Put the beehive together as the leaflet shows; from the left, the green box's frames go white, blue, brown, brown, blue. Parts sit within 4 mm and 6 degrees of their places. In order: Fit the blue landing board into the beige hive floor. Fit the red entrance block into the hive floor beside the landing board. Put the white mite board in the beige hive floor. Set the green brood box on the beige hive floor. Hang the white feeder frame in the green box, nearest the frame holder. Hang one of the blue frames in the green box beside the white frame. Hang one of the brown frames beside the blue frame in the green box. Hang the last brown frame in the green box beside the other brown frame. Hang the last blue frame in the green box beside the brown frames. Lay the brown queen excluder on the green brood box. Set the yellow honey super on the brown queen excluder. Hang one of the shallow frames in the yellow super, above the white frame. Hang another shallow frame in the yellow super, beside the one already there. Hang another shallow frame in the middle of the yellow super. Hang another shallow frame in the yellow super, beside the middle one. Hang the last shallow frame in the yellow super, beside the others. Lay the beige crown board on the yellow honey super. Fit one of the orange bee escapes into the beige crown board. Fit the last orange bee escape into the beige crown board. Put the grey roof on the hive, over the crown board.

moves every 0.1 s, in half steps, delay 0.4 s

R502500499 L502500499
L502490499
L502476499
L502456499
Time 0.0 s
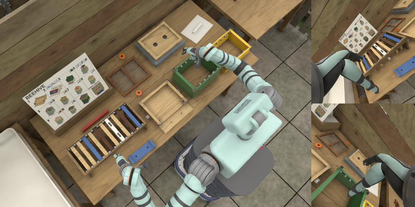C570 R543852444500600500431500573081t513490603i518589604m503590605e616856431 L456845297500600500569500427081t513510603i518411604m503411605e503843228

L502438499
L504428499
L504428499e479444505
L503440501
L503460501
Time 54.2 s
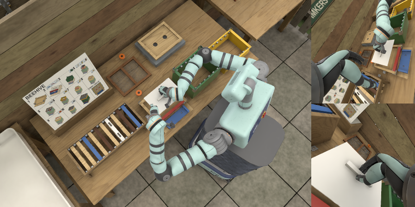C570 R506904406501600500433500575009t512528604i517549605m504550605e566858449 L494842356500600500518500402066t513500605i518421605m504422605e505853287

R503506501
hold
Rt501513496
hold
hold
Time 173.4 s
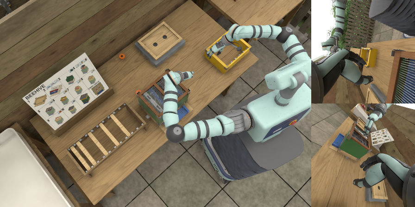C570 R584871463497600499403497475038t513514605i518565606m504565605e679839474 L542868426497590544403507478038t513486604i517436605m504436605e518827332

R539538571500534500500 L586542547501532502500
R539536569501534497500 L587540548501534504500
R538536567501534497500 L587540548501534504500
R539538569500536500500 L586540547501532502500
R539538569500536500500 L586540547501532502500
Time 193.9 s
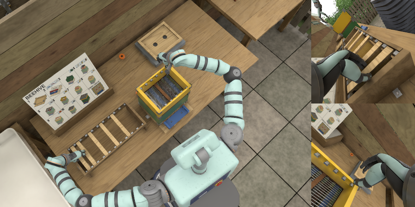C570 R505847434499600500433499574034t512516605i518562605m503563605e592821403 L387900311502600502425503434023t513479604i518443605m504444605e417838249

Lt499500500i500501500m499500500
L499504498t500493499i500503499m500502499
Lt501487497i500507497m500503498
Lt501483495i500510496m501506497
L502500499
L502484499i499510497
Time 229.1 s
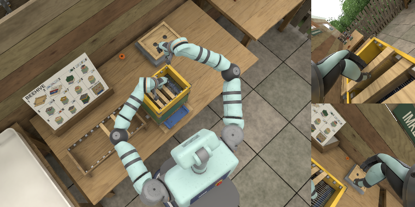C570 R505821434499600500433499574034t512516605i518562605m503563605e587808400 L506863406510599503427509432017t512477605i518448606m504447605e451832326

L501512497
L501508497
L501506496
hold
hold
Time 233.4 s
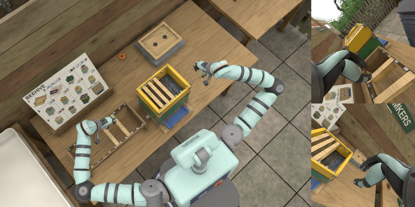C570 R552825409500600500442500582034t512516605i518562605m503563605e636805381 L430873349506600506425508434027t513480604i518441605m504441606e416835261

L502516499
L502508499
hold
hold
hold
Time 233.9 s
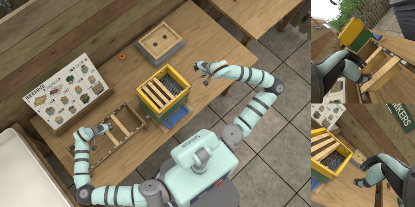C570 R552825409500600500442500582034t512516605i518562605m503563605e636805381 L426887347506600505425508434027t513480604i518441605m504441606e416840260

hold
hold
L502500499
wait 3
L503516497t500501500i500499500m500498499
L502534495
L501544496502498499500m500499500
L501548497
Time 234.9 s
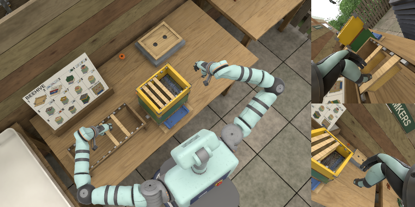C570 R552825409500600500442500582034t512516605i518562605m503563605e636805381 L426887347506600505425508434027t513480604i518441605m504441606e416840260

L503538497500500500500
L501524497
L502514499
L502506499
hold
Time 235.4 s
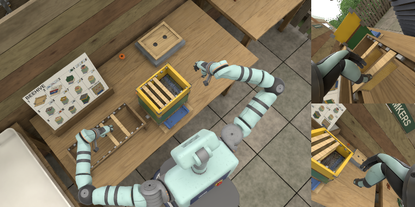C570 R552825409500600500442500582034t512516605i518562605m503563605e636805381 L426898346506600506426509434028t513481604i518440605m504440605e417845260

hold
Lt500496500i500505500m500505500
hold
Li500505500m500505500
Lt500497500i500505500m500505500
Lt500502500i500505500m500505500
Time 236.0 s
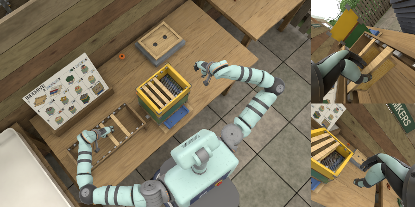C570 R552825409500600500442500582034t512516605i518562605m503563605e636805381 L426900346506600505426508434027t513481604i518441605m504441605e417846260

Lt500500501i500501500m500501500
Lt501493499i500503499m500501499
Lt501485496i500506497m500502498
Lt501482495i499509497m500504498
Lt501484495
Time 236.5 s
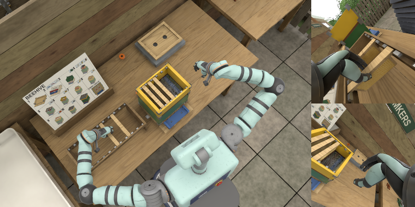C570 R552825409500600500442500582034t512516605i518562605m503563605e636805381 L426900346506600505426508434020t513480604i518447606m504447606e417846260

L501490497t501484495i499511497m500507498
L501472497
L502450499
L502428499
L501412497
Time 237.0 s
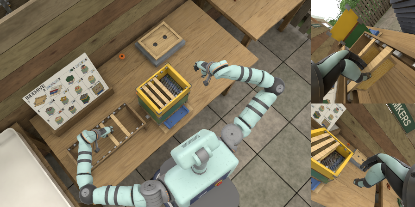C570 R552825409500600500442500582034t512516605i518562605m503563605e636805381 L426900346506600505426508434017t513476604i517447605m503446605e417846260

L499400498
L507396502
L516394509
L531402521
L548416534
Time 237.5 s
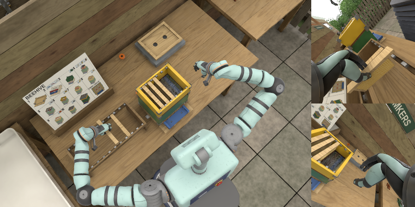C570 R552825409500600500442500582034t512516605i518562605m503563605e636805381 L426879346506600506426508434017t513477604i517447605m503447605e416836259

L564434546
L578452554
L582464561
L585472562
L587474561
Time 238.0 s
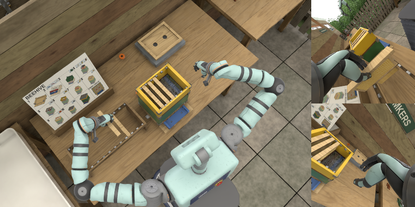C570 R552825409500600500442500582034t512516605i518562605m503563605e636805381 L434855353506600505426508434017t513477604i517447605m503447605e416828264

L585474562
L585474562
L585474562
L584472560
L584472560
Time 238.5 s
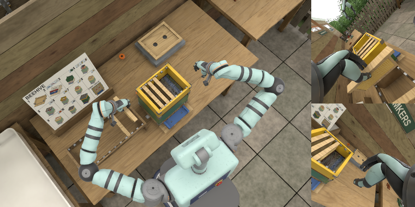C570 R552825409500600500442500582034t512516605i518562605m503563605e636805381 L460845372506600505426508434017t513477604i517447605m503447605e421824289

L585474562
L585474562
L583474562504498499500
L583474562
L582478561
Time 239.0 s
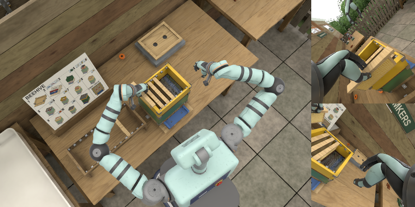C570 R552825409500600500442500582034t512516605i518562605m503563605e636805381 L483837389506600505425507434017t513477604i517447605m503447605e435818310

L582488559
L568508551502500499500
L547536537
L524550521
L508546506
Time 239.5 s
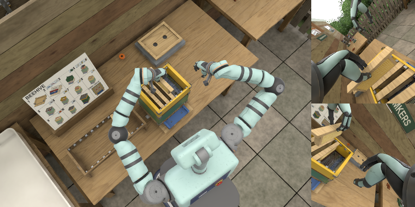C570 R552825409500600500442500582034t512516605i518562605m503563605e636805381 L507832407506600505426508433017t513477604i517447605m503447605e458812327

L501532497
L499518496
L499506498
L499502498
hold
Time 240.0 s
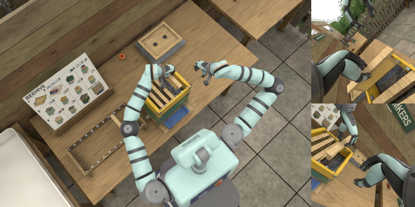C570 R552826409500600500442500582034t512516605i518562605m503563605e636805381 L514842413506600506426509433017t513477604i517447605m503447605e465817331

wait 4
L499500496
L498500494
hold
hold
hold
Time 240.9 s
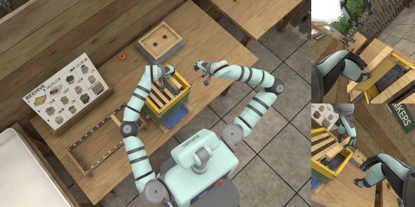C570 R552825409500600500442500582034t512516605i518562605m503563605e636805381 L514843413506600506426509433017t513477604i517447605m503447605e464818331

L501516496497500499500
L500534494495502498500
L501552496495502498500
L501562496497500497500
L501558496499500496500
